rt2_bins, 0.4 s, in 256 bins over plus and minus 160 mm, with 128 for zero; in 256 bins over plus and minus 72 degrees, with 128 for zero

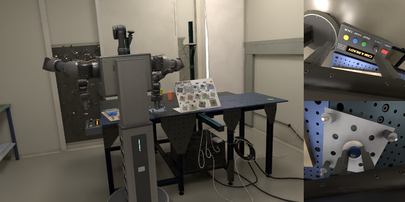R 431 -383 41, 0 0 -100, 34 -94 0, 29. L 413 265 148, 0 0 -100, 100 0 0, 102. Base. Camera -1632 426 574, 92 -34 -20, -36 -93 -7

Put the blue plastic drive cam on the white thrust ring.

0 128 128 128 128 128 128 95 128 128 128 128 128 128 20 128 128 128
